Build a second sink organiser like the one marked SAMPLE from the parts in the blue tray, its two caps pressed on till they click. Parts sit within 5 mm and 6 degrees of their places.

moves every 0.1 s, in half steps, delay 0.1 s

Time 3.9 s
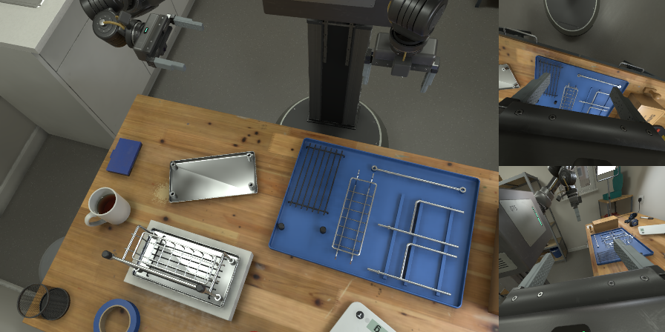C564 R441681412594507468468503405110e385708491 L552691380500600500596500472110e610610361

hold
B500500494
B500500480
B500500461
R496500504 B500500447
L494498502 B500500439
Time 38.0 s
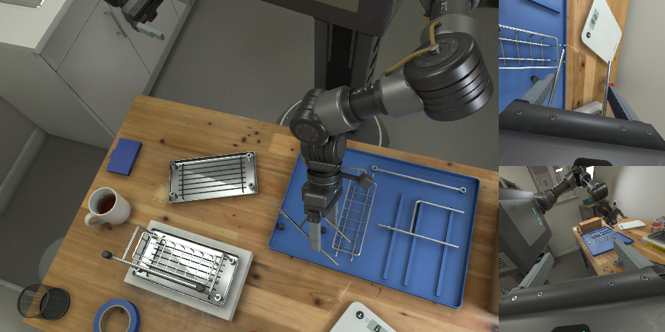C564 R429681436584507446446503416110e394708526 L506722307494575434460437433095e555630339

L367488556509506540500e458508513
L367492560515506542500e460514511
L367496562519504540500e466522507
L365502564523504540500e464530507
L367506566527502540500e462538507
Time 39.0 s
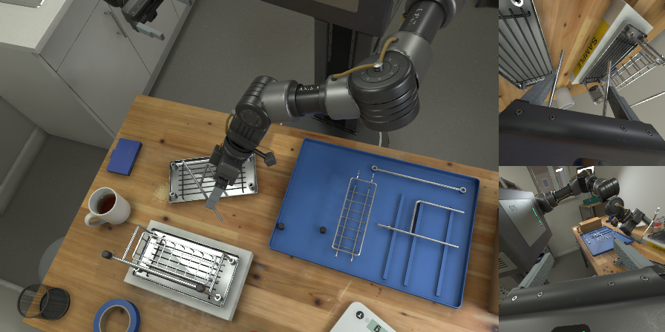C564 R429681436584507446446503416110e394708526 L442723337444574461497452412095e535643344

L377526576549500533500e460582517
Re500500498 L383530574550500531500e458588523
L393532570548500527500e460588529
L417534555540500521500e466576529
L443530539528502516500e474558524
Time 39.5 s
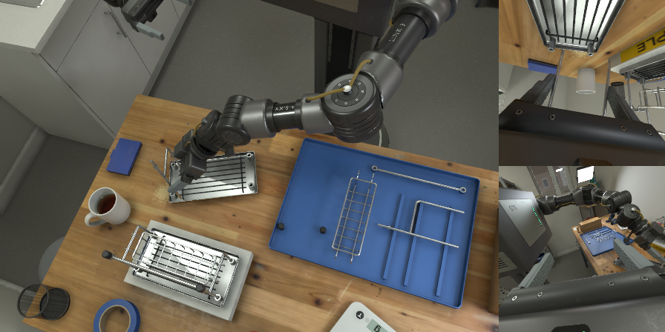C564 R429681436584507446446503416110e394708526 L414730354427567489506490401095e525662349

L472520518514502508500
hold
hold
hold
hold
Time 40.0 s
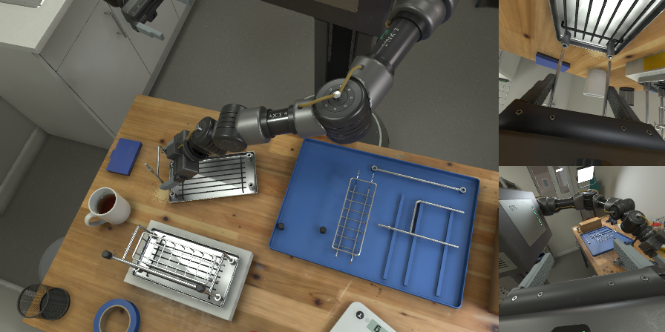C564 R429681436584507446446503416110e394708526 L408733358424564496505500400095e521670353

L498502500
L498504502
L498510502
L500518500
L500524500
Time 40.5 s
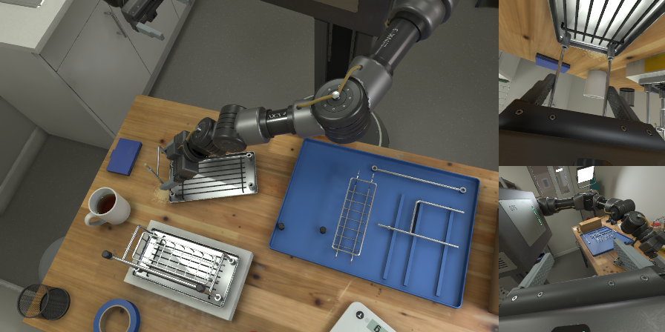C564 R429681436584507446446503416110e394708526 L408734358424564496505500400095e521670353

L500528500
L500528500
L500526500502500498500
L500520500
L500516500
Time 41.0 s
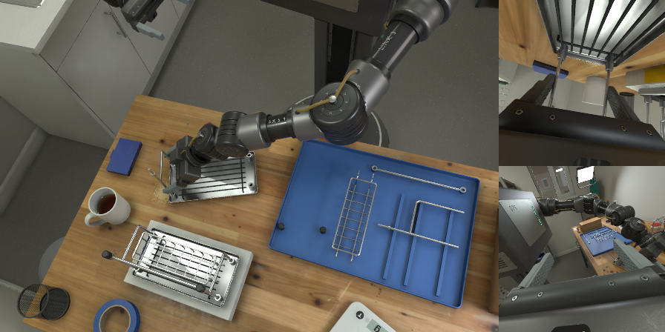C564 R429681436584507446446503416110e394708526 L408741358424565496505500400095e520675355

hold
L500502502
L500500502500500500500
hold
hold
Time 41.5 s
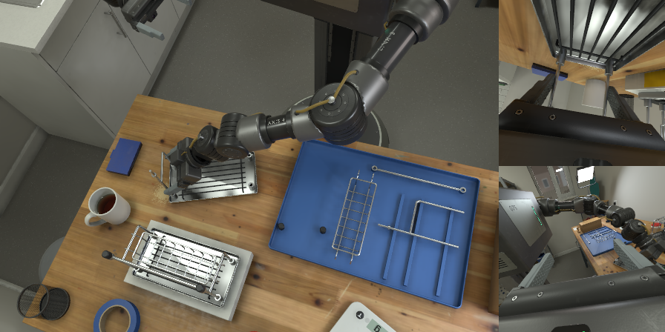C564 R429681436584507446446503416110e394708526 L408743358424565496506500400095e520676355

L500500500500500500510
L500500500500500500507
hold
hold
hold
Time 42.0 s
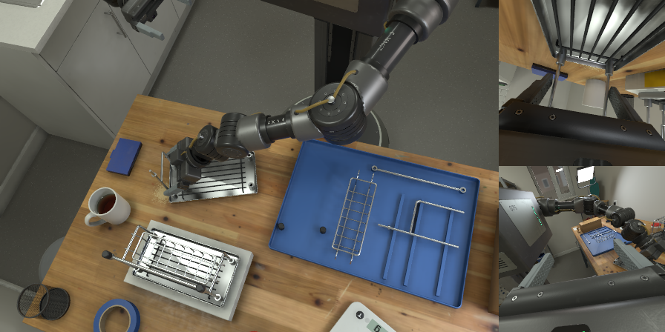C564 R429681436584507446446503416110e394708526 L408743358424565496506500400102e519676355

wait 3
L524480502
L550462501e545466457
L582440497496500500500e569446439
L604434490492500498500e587440435
L622434476484502496500e599436436
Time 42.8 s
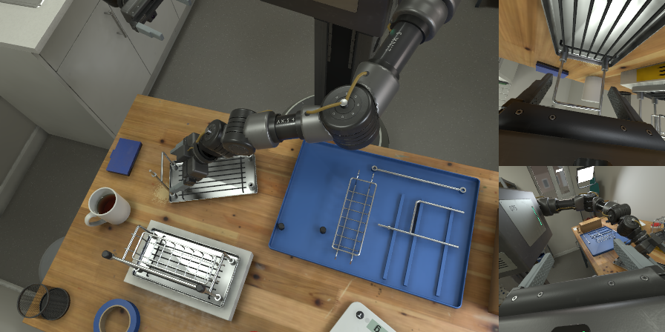C564 R428681436584507446446503416110e394708526 L415737358424565495506499400102e527671349

L631446462476502490500e597430443
L639462454472504484500e593428455
L641472450472504480500e591430465
L643480448474504476500e588430475
L645488448476504470500e584434483
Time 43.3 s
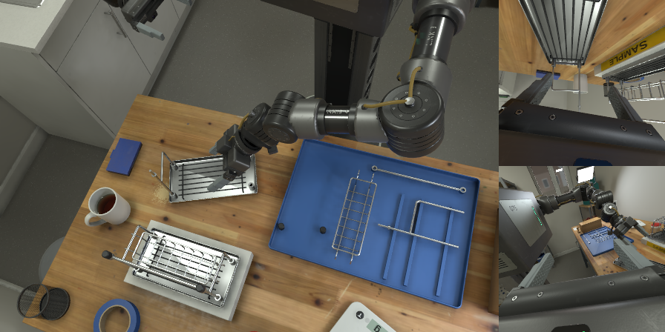C564 R429681436584507446446503416110e394708526 L446725350429569484503480402102e550655337

L649496450477504464500e574436491
L649500452479504462500e566436497
L651508454483504456500
L655512456485504452500
L657516456487502448500
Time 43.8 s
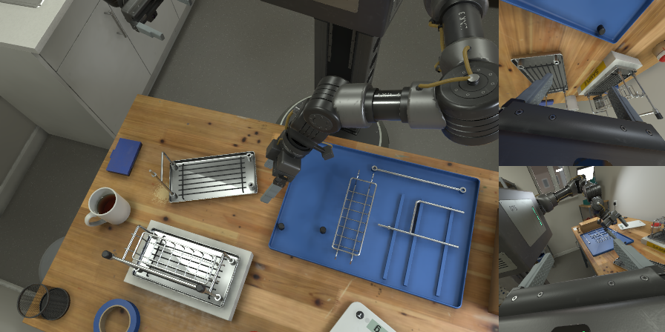C564 R429681436584507446446503416110e394708526 L481723339449582473492464407102e568640334

L657522458491502446500e532460508
L657526460495500442500e516462510
L657526464497498438500
L658528468499498436500
L658530470501498434500
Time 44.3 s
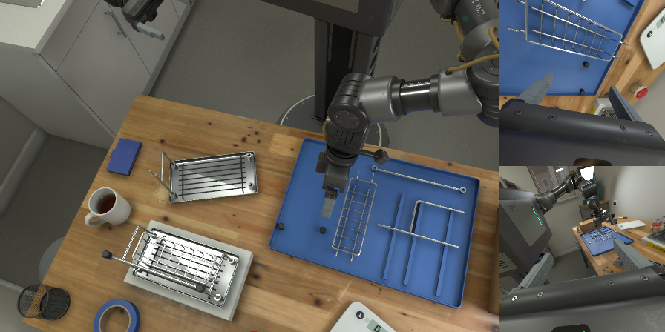C564 R429681436584507446446503416110e394708526 L518728329488594468474466410102e576632336

L658536472505496434500e478510498
L658538476507494434500e464516499
L654540478509492434500e452518499
L646540482509492438500e450534497
L618538484507494450500e460544495
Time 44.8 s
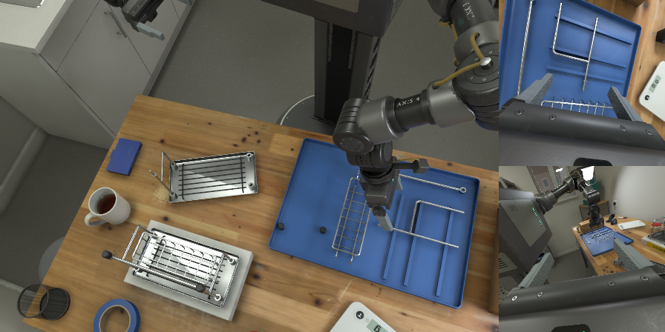C564 R429681436584507446446503416110e394708526 L555737323537588472464486408102e571634335

L584534489505496464500
L548522493504498480500
L520510498502498492500
L504500500
hold
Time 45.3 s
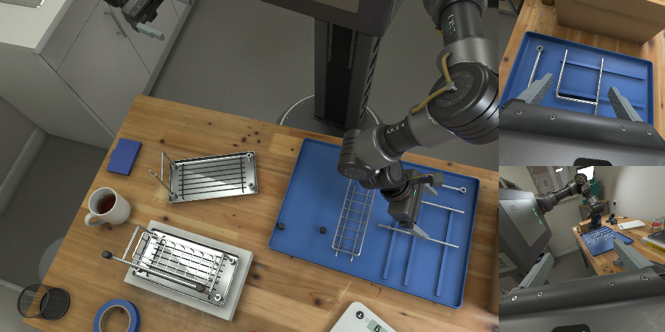C564 R429681436584507446446503416110e394708526 L573743321560577478465500406102e566642334

hold
L510516496
L520534494500498500500
L530548492
L530548490
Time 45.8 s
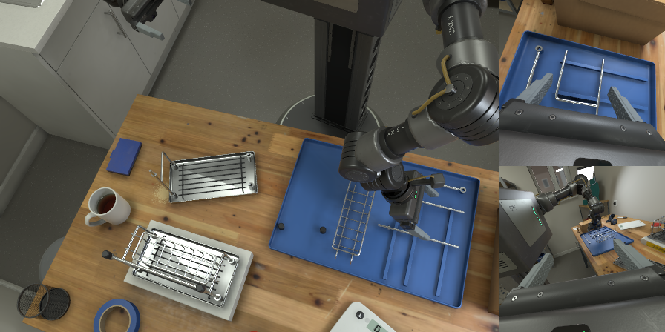C564 R429681436584507446446503416110e394708526 L575746321560577478466500406102e567644334

L524540492
L516528494
L508514498
hold
L500500500
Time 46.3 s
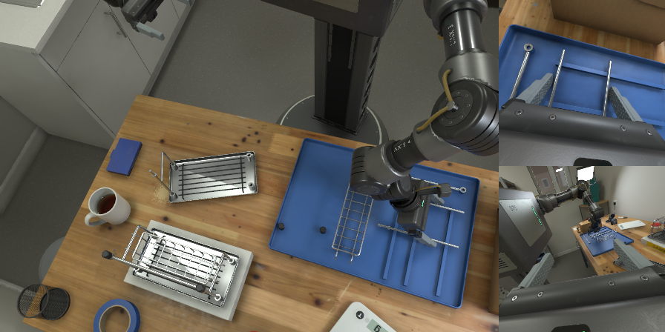C564 R429681436584507446446503416110e394708526 L580754319561577479466500406102e570651333

hold
hold
L500500500500500500460
L500500500500500500460
L500500500500500500460
L500500500500500500460
L500500500500500500490
L500500500500500500490
L500500500500500500490
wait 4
L498474500
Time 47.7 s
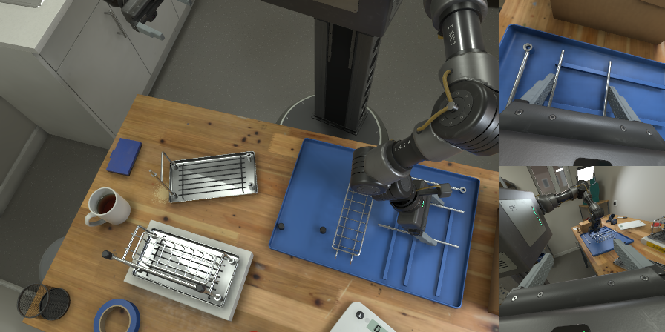C564 R429681436584507446446503416110e394708526 L580755319560577479466500406095e570651333

L492448502498500502500
L468422508490502514500
L438414519484504528500
L408412525481506540500
L386420532479506550500
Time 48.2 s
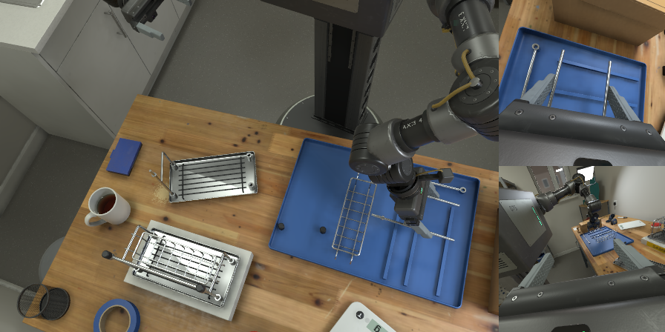C564 R429681436584507446446503416110e394708526 L572740321550582472465489407095e573639334

L373432536481506556500e516434520
L367442540483504558500e506444518
L363450544487504560500e500460514
L359458546491502562500e496474510
L357466548497502564500e494486506
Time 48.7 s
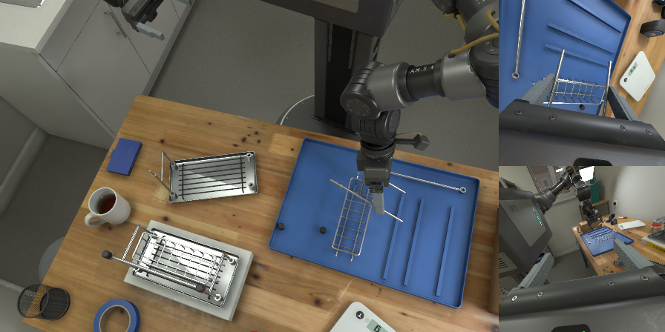C564 R429681436584507446446503416110e394708526 L541725330509590457474460412095e576624338

L353472550503500564500e488502500
L353480554509500562500e488520492
L353490556515500560500e486540486
L353500556519502560500e488560480
L355506558525502556500
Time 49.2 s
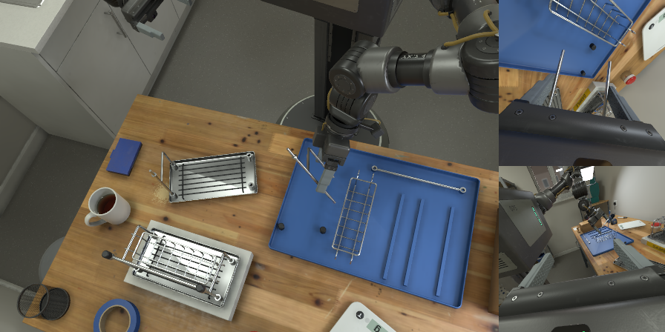C564 R429681436584507446446503416110e394708526 L506720342464585461496457410095e572625338

L359516560531502554500
L363526560537502549500e498618476
Re500498502 L369538558541502547500e500636482
L381548554543504541500e498638490
L413552541534504529500
